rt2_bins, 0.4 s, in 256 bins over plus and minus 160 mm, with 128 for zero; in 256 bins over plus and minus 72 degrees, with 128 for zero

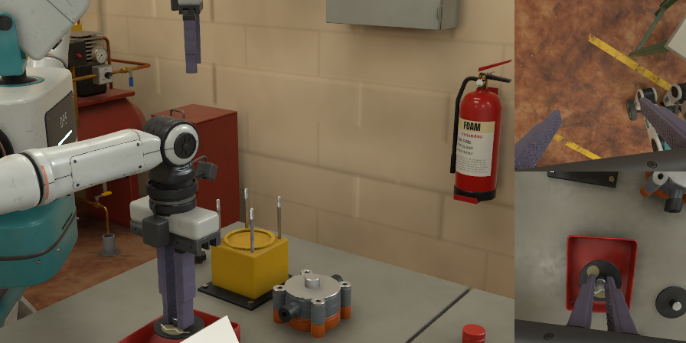R 374 -344 60, 0 0 -100, 77 -64 0, 16. L 351 445 296, 0 0 -100, 0 -100 0, 128. Camera 484 -1299 572, 1 95 -30, 100 -1 -2

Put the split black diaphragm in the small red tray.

0 128 129 104 128 128 128 255 128 128 128 128 128 128 0
